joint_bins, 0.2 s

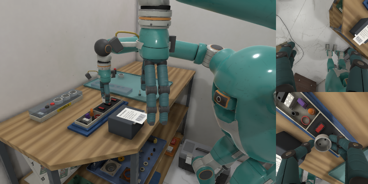R joints 121 49 -79 64 99 -92 122, 639 -148 83, -1 0 -100, 17 -99 -1, 33, tips 0 -25 145, 12 24 146, -12 26 146. L joints 156 75 -102 83 -60 103 -51, 522 263 288, 0 0 -100, 0 -100 0, 126, tips 0 75 145, 12 -74 147, -12 -74 147. Torso joints 355. Base. Camera 597 598 462, -13 -90 -42, -99 13 3

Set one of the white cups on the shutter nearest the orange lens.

128 113 128 102 125 128 116 37 128 128 128 128 128 128 128 128 128 128 128 128 128 128 128 128 255 128 128 128 128 128 128 128 128 128 128 128 128 128
